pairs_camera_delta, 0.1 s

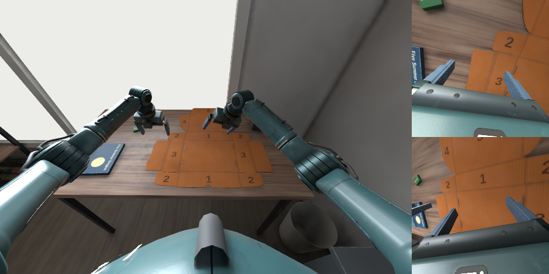R 51 -37 675, -37 44 82, 93 17 32, 110. L -240 -23 695, -2 60 80, 100 3 0, 110. Base. Camera 546, 0 -74 -67

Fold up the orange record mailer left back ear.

R: position x=-2 y=+16 z=-1 rotation rx=-7.4 ry=-0.2 rz=+4.5 | L: position x=+0 y=+0 z=+0 | base forward=+0 left=+0 turn_left=+0.0
